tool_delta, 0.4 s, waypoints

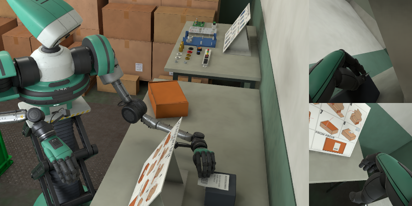R -281 811 941, 9 99 -8, 73 -12 -68, 68, tips 15 6 124, 21 88 125, 4 88 126, -12 89 121, -27 90 109. L 193 909 1051, 2 48 -88, -1 88 48, 0, tips 15 -41 124, 21 -54 125, 4 -53 124, -12 -50 122, -28 -51 110. Base. Camera 993, 1 49 87, 100 -2 0

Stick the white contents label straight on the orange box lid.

R500500500500500500501t500501501i500500500m500500499r500501500l500500500 L497489495500500500500t501488496i500509497m500502499r500502499l500500500 B500500500
